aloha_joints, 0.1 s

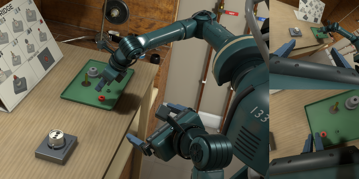R joints 27 84 -35 117 -123 71 62, 441 -444 85, 43 -21 -88, -44 -90 0, 9. L joints 42 20 -20 144 -114 88 36, 340 11 303, 36 -85 -39, -79 -50 35, 110. Torso joints 369. Base. Camera 495 687 870, -13 -81 -57, -99 9 9
[0.738, 0.351, -0.354, 2.510, -1.981, 1.539, 0.621, 1.00, 0.470, 1.464, -0.602, 2.048, -2.152, 1.244, 1.078, 0.08, 0.369, 0.000, 0.000, 0.000]

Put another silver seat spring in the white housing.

[0.737, 0.351, -0.353, 2.510, -1.981, 1.538, 0.619, 1.00, 0.573, 1.253, -0.605, 2.061, -2.242, 1.439, 1.049, 0.07, 0.369, 0.000, 0.000, 0.000]
